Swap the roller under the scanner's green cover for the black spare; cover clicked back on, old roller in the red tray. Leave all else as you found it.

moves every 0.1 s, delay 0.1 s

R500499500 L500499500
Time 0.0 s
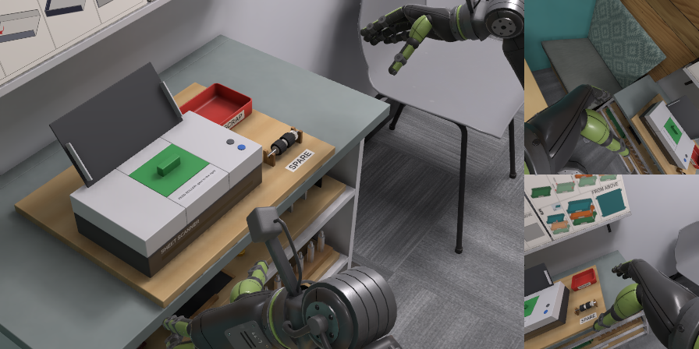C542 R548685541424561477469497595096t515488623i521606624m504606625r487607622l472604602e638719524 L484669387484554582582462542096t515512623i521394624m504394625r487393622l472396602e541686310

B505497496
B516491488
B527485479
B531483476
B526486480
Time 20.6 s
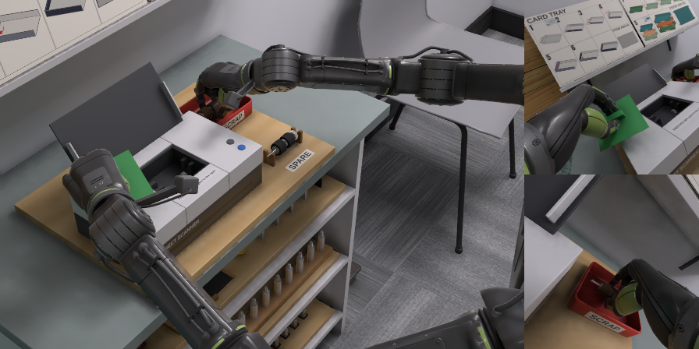C542 R471730557476595519425469558010t515530624i515567625m506543573r490541563l479539559e578698539 L440698466492581559550554433009t515464624i524440625m506440626r490456556l478458551e507693371

R501500499m500500501r500500502
Rt500495501
R501499499t501491501i500502500
R501492499t501490501
R502484499500500501500t501490501
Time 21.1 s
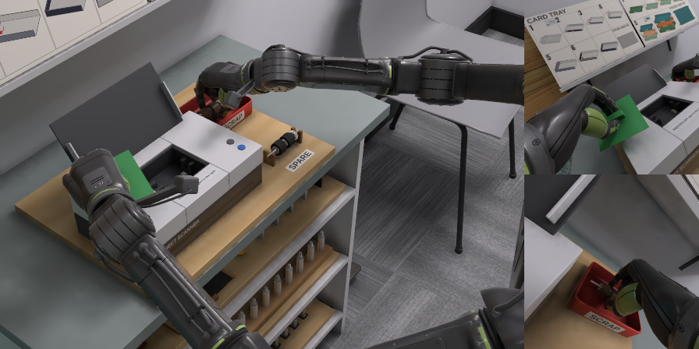C542 R471730557476595519425469558012t515528624i515567625m506543574r490541566l479539560e578698539 L440698466492581559550554433009t515464624i524440625m506440626r490456556l478458551e507693371

R504478498501500506500t500497500i500501500
R507476496503500510500t499503500i500501500
R512473493504501514500
R518470489505501516500t500504500
R529477482504500512500e530505511
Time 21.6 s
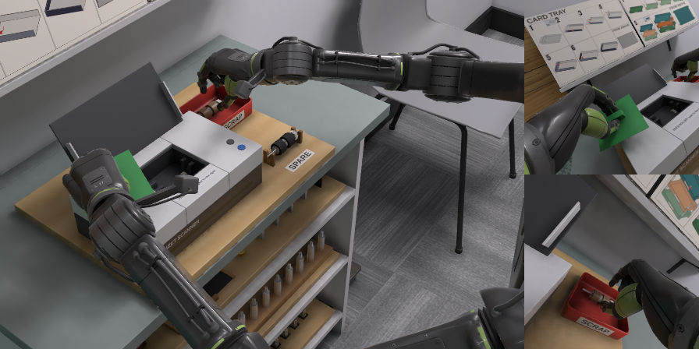C542 R473719555463590523430457557019t515522625i515569625m506543574r490541566l479539560e583699542 L440698466492581559550554433009t515464624i524440625m506440626r490456556l478458551e507693370

R539486476503500507500e533503512
R545494473
R547500472501500499500
R546502472
R544503473500500497500e525498506
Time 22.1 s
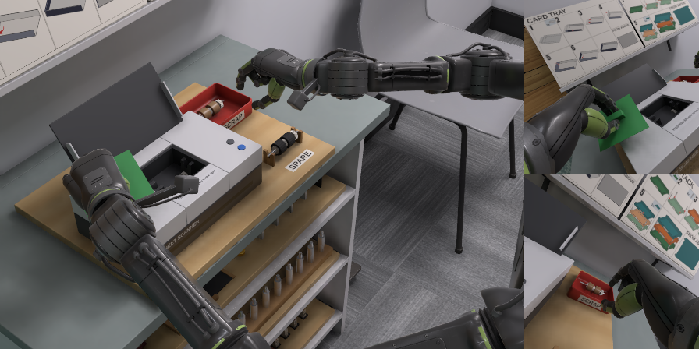C542 R493712543453584527436446555017t515524625i515569625m506543574r490541566l479539560e601701547 L440698466492581559550554433009t515464624i524440625m506440626r490456556l478458551e507693371

R539506475500500494500e518496505
R533508477500499492500
R524509482500499492500
R516508488500500493500
R508504494500500495500 Lt503485495i498508497
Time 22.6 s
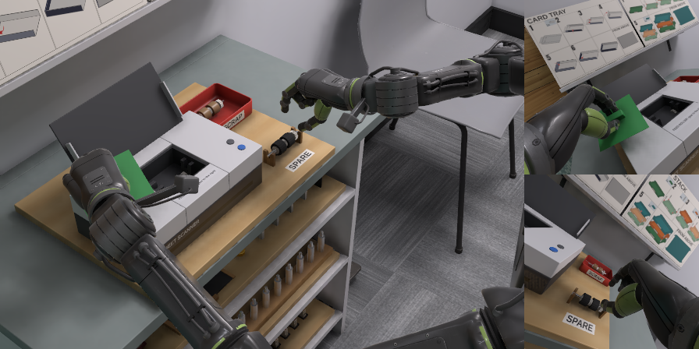C542 R512715531460588527431452554017t515524625i515569625m506543574r490541566l479539560e610701549 L440698466492581559550554433009t515464624i524440625m506440626r490456556l478458551e507693371

hold
hold
hold
R495505498i500499500
R490512497499500499500
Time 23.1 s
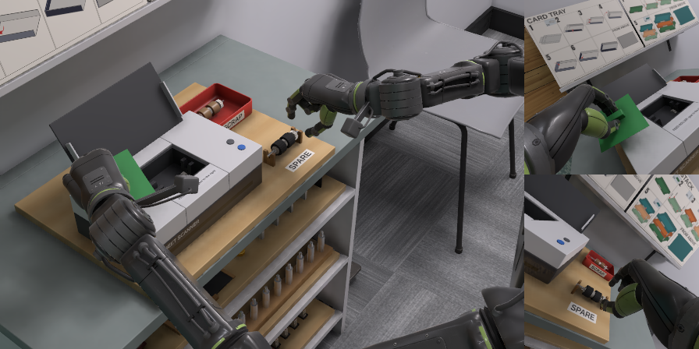C542 R514717530464589527429455554017t515524625i515569625m506543574r490541566l479539560e610701549 L440698466492581559550554433009t516464624i523440625m506441626r490456556l478458551e507693371

R488516498499500498500
R489516499499501498500
R492515500
R494513501t500506500i500495500
R496512503 Lt501484494m500507497
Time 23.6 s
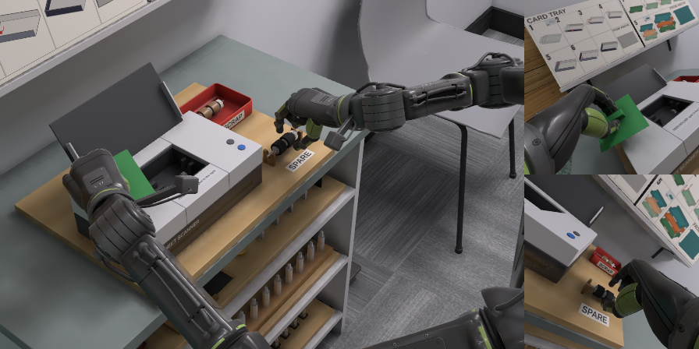C542 R509725529467591526428458555017t515524625i515568625m506543574r490541566l479539560e606705546 L440698466492581559550554433009t516464624i523440625m506441626r490456556l478458551e507693371

R497510503t500506500i500495500
R498506501t500506500i500499500
Rt500503500
Rt501509497i502489497m500500499r500500499l500500499
Rt502518493i503479493m500500497r500500497l500500497
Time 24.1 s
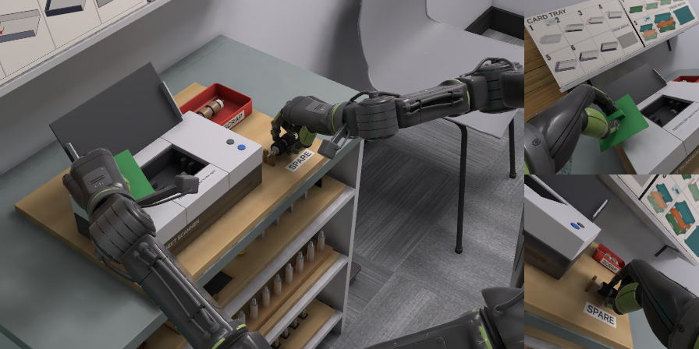C542 R507730530466591526428458555009t515531625i515566626m506543574r490541566l479539560e606707545 L440698466492581559550554433009t516464624i523440625m506441626r490456556l478458551e507693371

Rt503525490i505472489l501500497
Rt502521492i503477491m500500497r500500497
Rt501513496i502486496m500500497r500500497l501501498
Rt501510497i502489497m500500497l501500498
R501497499m500500497r500500497l500500498
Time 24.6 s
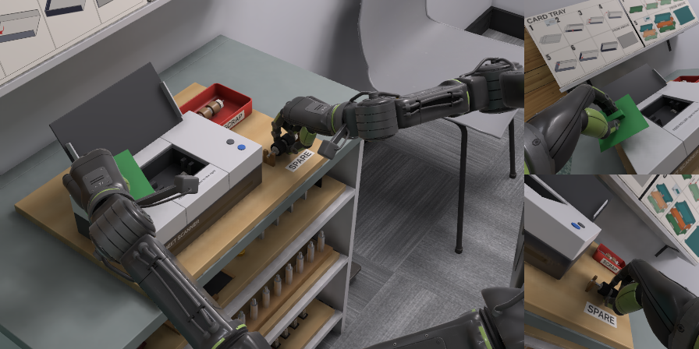C542 R507730530466591526428458555006t515533624i515563625m506544570r490541561l479540556e606707545 L440698466492581559550554433009t516464624i523440625m506441626r490456556l478458551e507693371

R501491500m500500497r500500497l500500498
R500482499500500501500m500500497l500500498e496492505
R499473498499500504500m500500497r500501497l500501498
R498467497498500507500
R496459495497501510500m500501497l500501498
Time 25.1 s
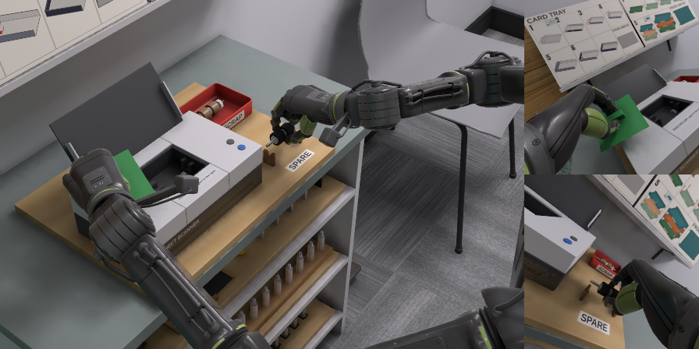C542 R506721530463590525430456556006t515532624i515563625m507544565r490541558l479540553e605704546 L440698466492581559550554433009t516464624i523440625m506441626r490456556l478458551e507693371

R493453493496501511500
R482455486495500507500r499501499l500501499
R471463479494500500500e451495488
R461476474493500493500e439491480
R456487471493499487500
